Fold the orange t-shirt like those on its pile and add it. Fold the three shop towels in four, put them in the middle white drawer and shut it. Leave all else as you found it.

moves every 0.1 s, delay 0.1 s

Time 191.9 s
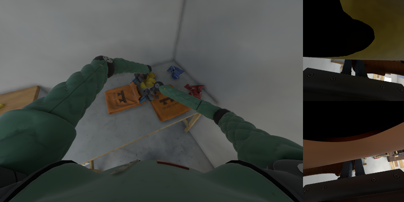C554 R479686378425557466541500409010e617644316 L453686435425557466541500409010e440585361 E500553

R515497506503500493500 L514497506504500492500
R513496505503500493510 L513495505504500492510
R511491505503500493500 L510491503503500493500
R508487503503500493510 L508487502503500493510
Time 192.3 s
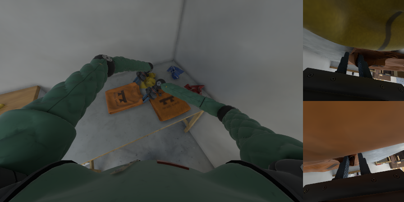C554 R485685381431566469541500409026e622638319 L460685438431566469541500409026e440583361 E500553

R505482502503500493500 L505482502503500493500
R503479500503500493512 L504479500503500494512e496490501
R500479499503500493500 L499479498503500493500e491488502
R497481498503500493512 L496479498504500492512
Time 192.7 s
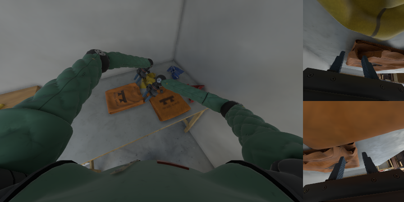C554 R489678383438574472541500409048e624631323 L463678439438573472541500409048e433576362 E500553

R492481496503500493500 L491482496503500493500
R489483494503500493500 L490484494503500493500
R493488496502500495500 L493488496
hold
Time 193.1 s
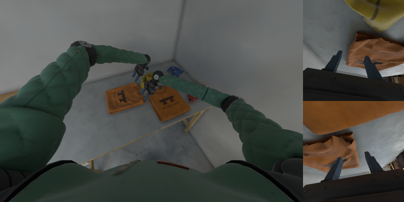C554 R486671381446581476541500409060e623625328 L461671438446581477540501409060e420567361 E500553

R500499499
hold
hold
L499498498
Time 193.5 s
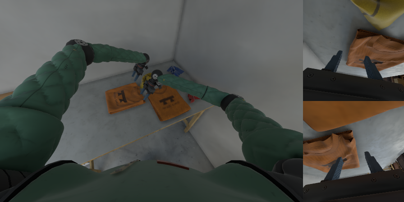C554 R486670381448582476541500409060e623625329 L460670438447582477541500409060e419566361 E500553

R498498499 L497498498
R497499498 L496498497
R497499498
L499499499
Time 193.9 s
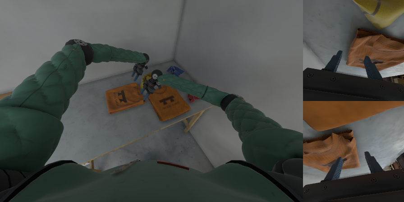C554 R485670381448582476541500409060e623625329 L460670438447582477541500409060e418566361 E500553

hold
hold
R498511498504500499495 L500510495499500496495
R495523498507500498490 L500522492498500493490e505525499
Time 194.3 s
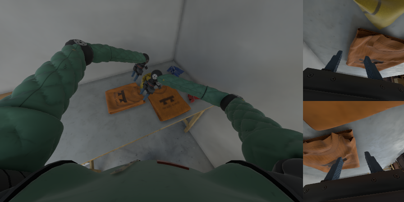C554 R485670381448582476541500409060e622625329 L459670438447582477541500409060e418566361 E500553

R494528497508500497500 L498529491497499492500e506527498
R494526498507500497500 L498527492497499493500
R496523497504500498500 L498523494498500496500
R497519497 L498518496
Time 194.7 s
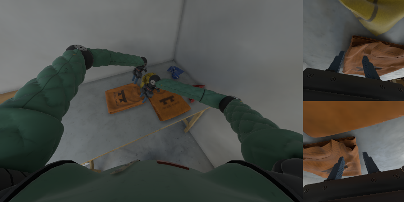C554 R483681381451586485541508409050e621628328 L460681435456586473541492409050e416572360 E500553

R497517497 L498516498
R497515498501500500495 L499515498501500499495
R498509500 L500509497
R498503501500500500490 L500503496500500500490
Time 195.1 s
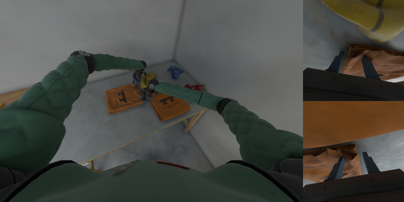C554 R482689380451586486541509409050e619631327 L459689434457586473541491409050e417578359 E500553

R498500501 L500499496
R498501501500500499493 L500500496500500500493
R498501502 L501500496
R498501501499500500495 L501500496500500500496
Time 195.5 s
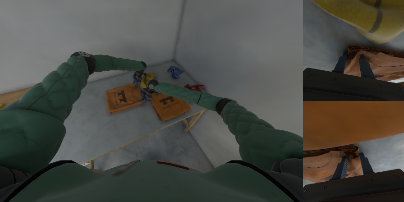C554 R481690381451586487541509409033e618631327 L459690434458586472541491409033e416579359 E500553

R499501501 L501501496
R499501501500500500495 L501501496501500500494
R498501502 L501501495
R498502501500500499494 L500501495500500500495
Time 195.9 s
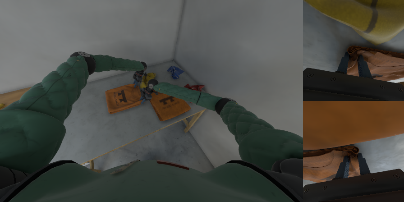C553 R480690383451586487541509409024e617631328 L460690433458586473541491409023e416579359 E500553

R499502502 L500501495
R499502502499500499495 L500501496500500500494e511506501
R499502502 L501502496
R499502501500500500494 L501502496501500500494
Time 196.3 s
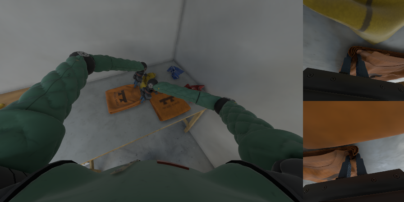C553 R480690384451586486541509409014e616631329 L460690432457586472541491409013e416578360 E500553

hold
L500502497
R499502499
hold
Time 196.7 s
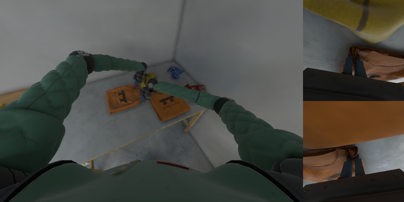C553 R480690385451586486541509409008e616631329 L461690431457586473541492409007e416578360 E500553

L499502497
hold
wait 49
R499491498500500496500 L497490497502499497500
R498479497500501492500 L495478497505499495500
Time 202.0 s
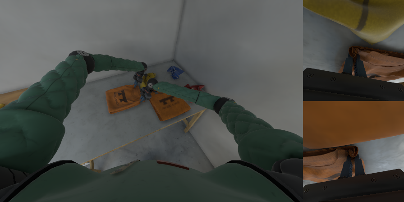C553 R480690385451586486541509409008e615631329 L461690431457586473540492409007e415577360 E500553

R495471496501501490500 L493471497506499493500
R495470495501500491500 L494470496506500493500e478484496
R495470495501500491500 L492469496506500493500e479484496
R495470495502500491500 L493470496505500493500
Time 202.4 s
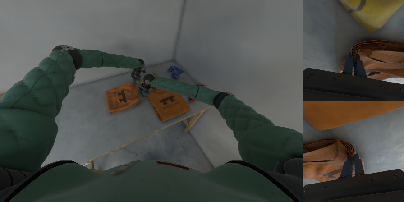C554 R479680383462591488541505409008e614624334 L459680429465592480541495409006e402568356 E500553

R493471495502500492500 L492471496505499493500
R493473496501500492500 L492472496505499493500
R492472495501500491500 L491471496505500493500
R492475495501500492500 L492475495504500494500e481492491
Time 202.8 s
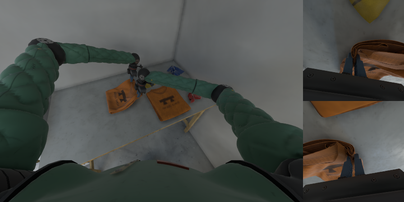C554 R476668382473596490541502409008e608616342 L455668428475596488541499409007e388560352 E500553

R494483496501500495500 L495482497503500496500e493495497
R499493498
hold
L502501498
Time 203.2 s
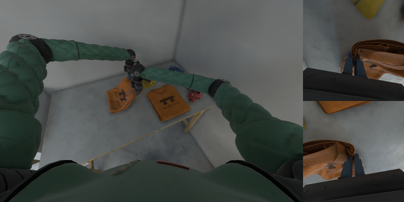C554 R474661381481598492541500409008e605611346 L453661428481598492540500409007e382556348 E500553

hold
hold
R501498498
R502498499 L501498499
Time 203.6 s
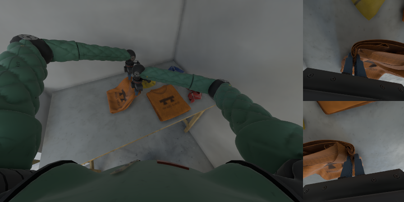C554 R473662380481598491541500409008e604611346 L453662427481598492540500409007e381556348 E500553

hold
hold
hold
hold
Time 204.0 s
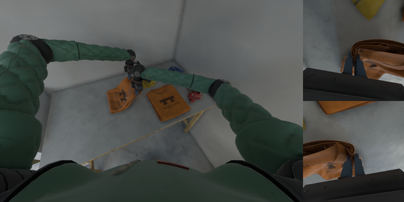C554 R474662381481598491541500409008e604611346 L453662427481598492541500409007e381557348 E500553

hold
R493483495502500496500 L494483496502500497500
R485467491503500493500 L487467493503500493500
R481458490504500491500 L483458491504499491500
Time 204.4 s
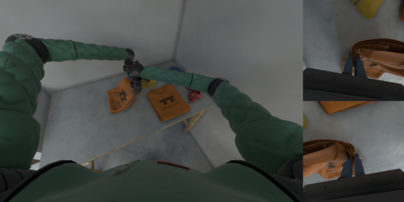C554 R471657379484599493541500409008e602609346 L451657426484598493541500409007e378556346 E500553

R484460490504500491500 L484459491504499491500e473489482
R488460492504500491500 L486460492504500491500e476489483
R493461494503499492500 L489460494504500492500
R496459495503498494500 L489459492503498494500
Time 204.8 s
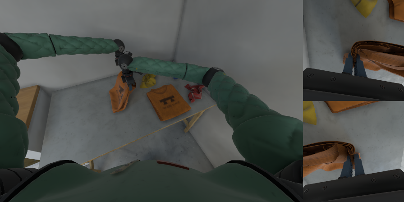C554 R466640377498600499541500409008e592598355 L445640423498600499541500409007e364548337 E500553

R497461493502496495500 L489461489502496496500
R498459491502496496500e488462511 L490459488502496496500e486489486
R499459490502496496500e492455511 L492458487502496496500
R502460490501495497500e497450509 L497460487501495497500
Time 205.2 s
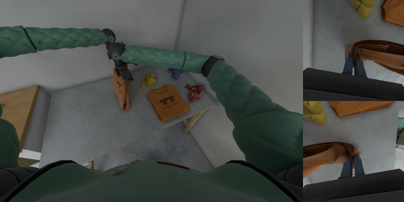C554 R464623374505600503546501411008e587583359 L440623419505600503546501411006e353543327 E500553

R506461490501493498500e501455506 L501461487500493498500
R513462493501492499500e508469502 L506462488500492499500
R519464495500491499500e514467500 L508464487500492500500
R525464496499491500500e521461498 L509464485500491500500
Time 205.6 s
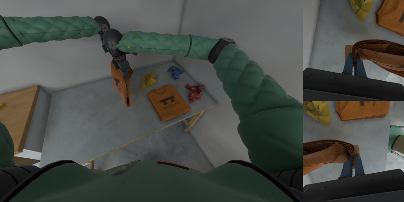C553 R468608371507600505555501417008e589564362 L441607414508600505555500416006e349536322 E500553

R527465496499492500500e523469496 L510466484500491500500e502496501
R517479496500495500500 L506479489500495500500e504496503
L502493495
hold
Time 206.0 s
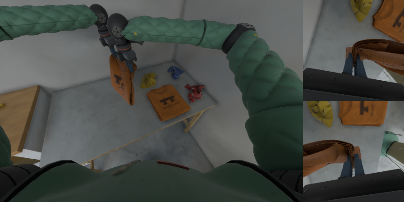C553 R475596370506600506563501423008e597551361 L443596410507600506563500422006e346531320 E500553

hold
hold
R503498498
R504497497 L503497498
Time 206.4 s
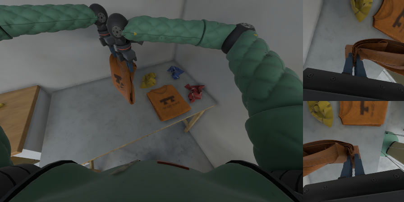C554 R475597370507600506563500423008e597551361 L443596409507600506563500422006e347531319 E500553

R505497497 L504497498
hold
L502498499
hold
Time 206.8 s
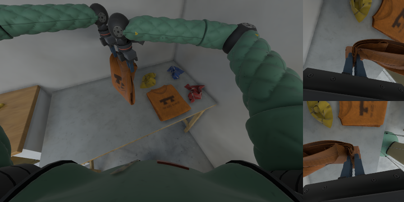C554 R476596370507600506563500422008e598550361 L443596409507600506563500422006e347531320 E500553

hold
hold
L501498498500499501500
hold
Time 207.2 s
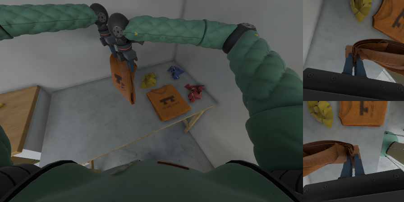C554 R476596370507600506563500422008e598550361 L444596409507600506563500422006e347531320 E500553

L502498498500500500500 B499501500
B496508500
B490519500
B485528500
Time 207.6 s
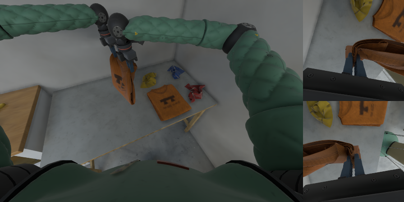C554 R475596369506600506563500422008e597550360 L443596409507600505563500422006e346531319 E500553

B483532500
B484531501
B488524501
B494511501
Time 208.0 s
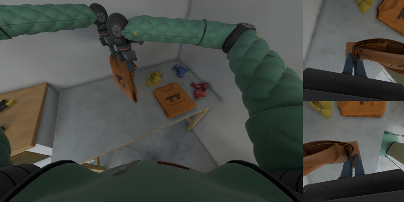C553 R476596369507600506563500423008e600550362 L443596409508600506563500423006e350531321 E500553

hold
hold
L503497499
hold
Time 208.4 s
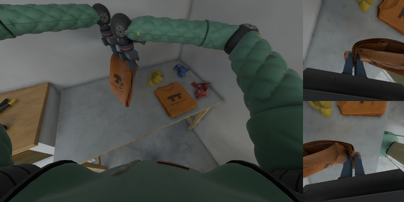C554 R478597370506600505563500422008e599551360 L445596410506600505563500422006e348530321 E500553

hold
hold
hold
hold
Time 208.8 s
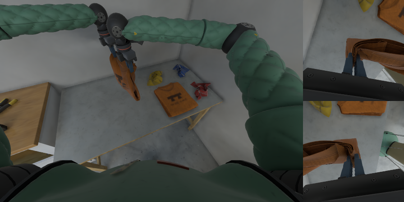C553 R476596369507600506563500423008e598550361 L443596409507600506563500423006e348531319 E500553

hold
R503499499 L503498499
hold
hold
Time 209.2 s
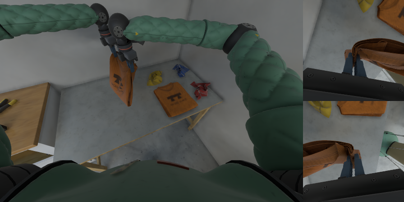C554 R476596370506600506563500422008e598551360 L444596409507600505563500422006e347530320 E500553

hold
hold
hold
hold
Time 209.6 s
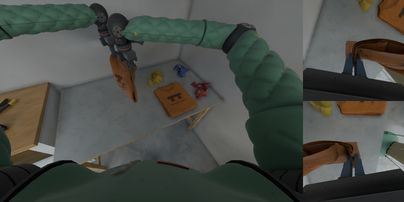C553 R476596370507600506563500423008e598551361 L444596409507600506563500422006e348531320 E500553

hold
hold
hold
hold
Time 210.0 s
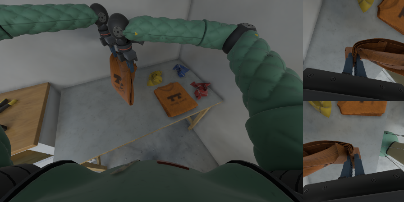C554 R476596369507600506563500422008e598551361 L443596409507600505563500422006e347531319 E500553

hold
hold
hold
hold
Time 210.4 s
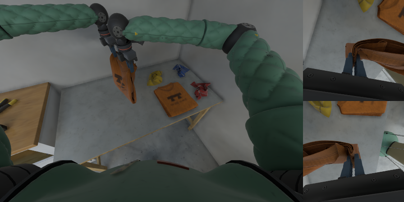C554 R476596370507600506563500422008e598551361 L444596409507600506563500422006e347531320 E500553

hold
hold
hold
hold
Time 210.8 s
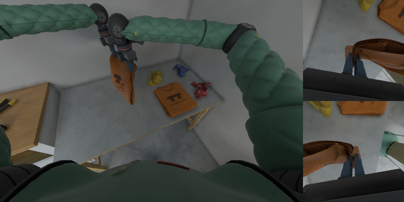C554 R476596369507600506563500422008e598551361 L443596409507600506563500422006e347531320 E500553

hold
hold
hold
R518498501499495500500 L511498496500495501500
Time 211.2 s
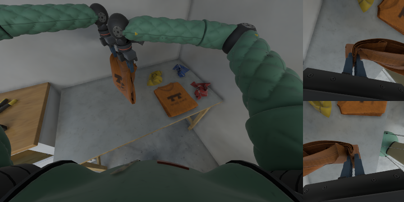C554 R476596370507600506563500422008e598551361 L444596409507600506563500422006e347531320 E500553

R535498503499491501500 L522498492499491501500
R543497504499490502500 L529497490498490501500
R542497503498489501500 L529497490498490501500
R540498503498489501500 L528498489499489501500e519496517
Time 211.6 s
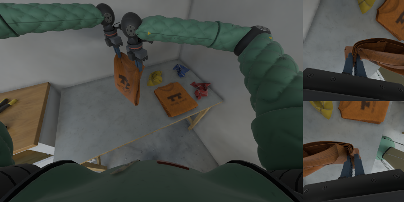C554 R490596371504600505572500431008e610552357 L452596406505600504572499431006e351529323 E500553

R538499503498490501500 L527498489499489501500e520494517
R538498502498490501500 L526497488498489501500e520497517
R538498502498489501500 L528498487498489501500e522498518
R539498503499489501500 L530498486499490502500e523496518
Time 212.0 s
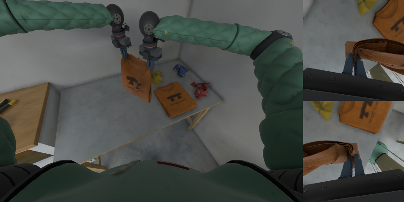C554 R506596373502600503583500444007e626553350 L463596402503600503583499444006e357526328 E500553

R540498503499490501500 L531497486499490502500e525496519
R540498502498490500500 L531497486498489501500e524498518
R538499502498490500500 L530498486498489501500e525499518
R537499502498489501500 L530499485499489501500e524499517
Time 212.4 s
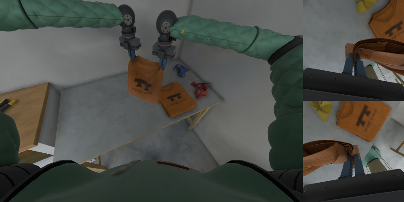C554 R523596375501600501591500458007e641555341 L476596397500600501591500458006e365523334 E500553

R538498502499489501500 L530499484499489500500e525497516
R539498501499488500500 L532498482498489500500
R538499500499488500500 L532498481499488500500
R538499501498488500500 L533499480499488500500
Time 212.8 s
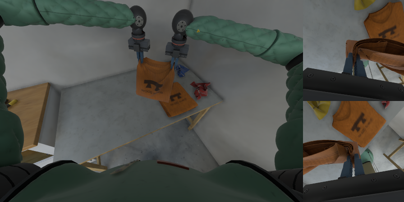C554 R539596376499600499597500474007e654556331 L490596390499600499597500474006e374520340 E500553

R537499501498488499500 L533499480498488500500
R536498501499488499500e520500480 L533498479498488500500e530497515
R536498501499488500500e519500479 L533499478499488500500e530496514
R535498500499488500500e517502480 L533498478499488500500e529497513
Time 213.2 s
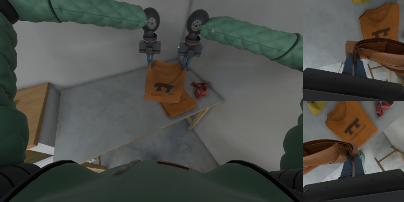C554 R556596377500600497600500492007e665556321 L504596381499600497600500492006e384518345 E500553

R533498500499488500500e515503482 L534498478499488500500e531498513
R531498501499489499500e512502484 L533498479499489500500e531500513
R530498501499489499500 L532499480498489499500e530501512
R530499501498488499500 L532499480498488499500
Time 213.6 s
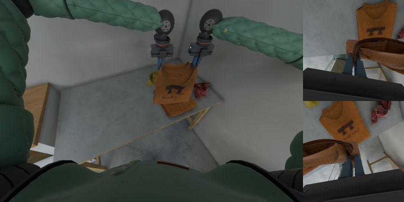C553 R570596378500600495600500510007e672556311 L519596373500600495600501510006e396515350 E500553

R528499501498488499500 L532499480499487499500
R528499501499488499500 L532499480499487499500
R527499501499487499500 L532499479499488500500e534500509
R526499501499488499500 L533499480499488500500e535499508
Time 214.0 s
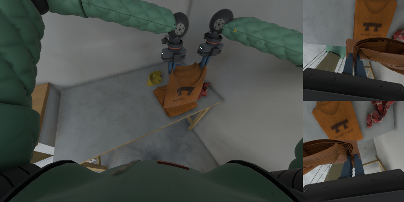C553 R583597379502600493596500528007e678557303 L534596364502600493596500529006e408513353 E500553

R523500501499489500500 L531499481499489499500e532501507
R514499500499493500500 L518500487499493499500e520503505
hold
R497498499 L497498499
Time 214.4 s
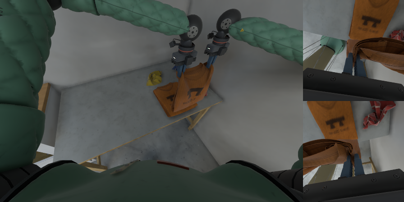C553 R591597380503600492591501540007e680557298 L544597359503600492591501541006e419511356 E500553

hold
hold
hold
R499498498 L499499498
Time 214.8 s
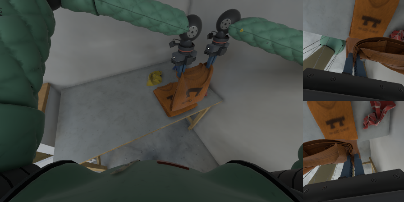C553 R591597380503600492591501540007e681557298 L544597359503600492591500541006e420511355 E500553

R497498499 L497499499
R495498499 L495499499
R495498499
hold
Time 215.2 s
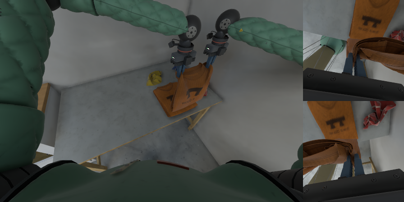C553 R590597380503600492592501540007e680557299 L543597359503600492591500541006e418511355 E500553

hold
hold
hold
hold
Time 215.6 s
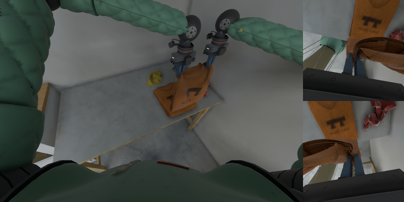C553 R590597380503600492592501540007e680557299 L543597359503600492591500541006e419511355 E500553

hold
hold
hold
hold
